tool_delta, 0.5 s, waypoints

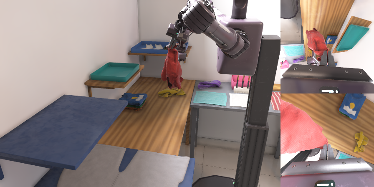R 231 481 1557, -17 98 5, -21 -9 97, 2. L 163 276 1321, -28 82 49, -92 -37 9, 3. Base. Camera 1624, -1 39 92, 100 3 0

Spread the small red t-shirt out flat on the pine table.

R500499501500500500498 L498502496499501501497 B500500500
